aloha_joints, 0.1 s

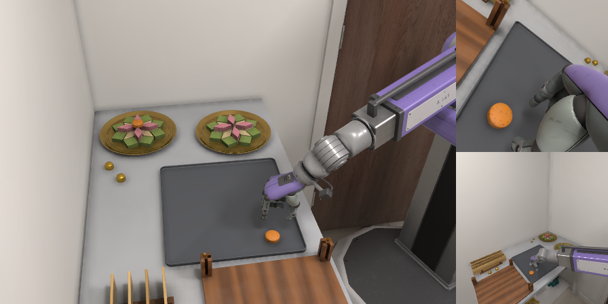R joints -4 78 49 -27 -49 47, 670 -12 883, 0 -1 -100, 86 -51 0, 26, tips 15 16 122, 15 78 123, 6 36 86, -9 31 78, -18 32 70. Torso joints 696. Camera 1209 662 1753, -40 -68 -61, -87 49 2
[-0.064, 1.356, 0.049, -0.475, -0.857, 0.820, 0.28, 0.015, 0.016, 0.122, 0.015, 0.078, 0.123, 0.006, 0.036, 0.086, -0.009, 0.031, 0.078, -0.018, 0.032, 0.070, 0.696]

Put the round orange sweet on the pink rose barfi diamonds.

[-0.091, 1.347, 0.056, -0.482, -0.853, 0.847, 0.28, 0.015, 0.017, 0.122, 0.015, 0.079, 0.123, 0.006, 0.036, 0.087, -0.009, 0.031, 0.078, -0.018, 0.032, 0.070, 0.696]
